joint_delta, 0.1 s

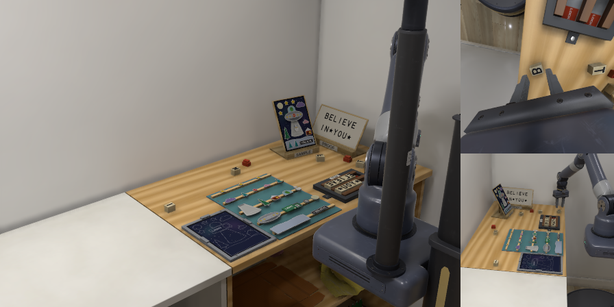R joints 59 54 73 1 53 1, 330 -452 58, 1 1 -100, 87 49 1, 37. Torso joints 516. Base. Camera -676 1090 844, 72 -57 -39, -62 -78 -1

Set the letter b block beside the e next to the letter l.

R500508500500492490500 B500500500
